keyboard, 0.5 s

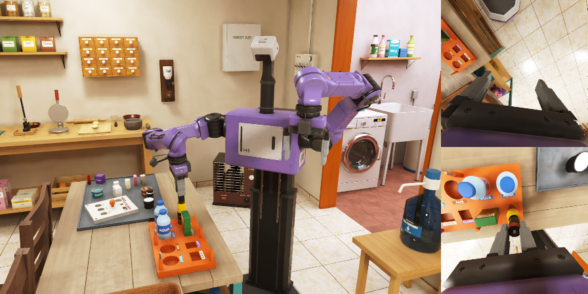R -155 529 1189, 4 99 11, -36 -8 93, 24. L 242 303 912, 0 100 0, 90 0 -44, 94. Base. Camera 1534, 0 29 96, 100 0 0

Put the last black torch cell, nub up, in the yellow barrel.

R> f6 s2 x6
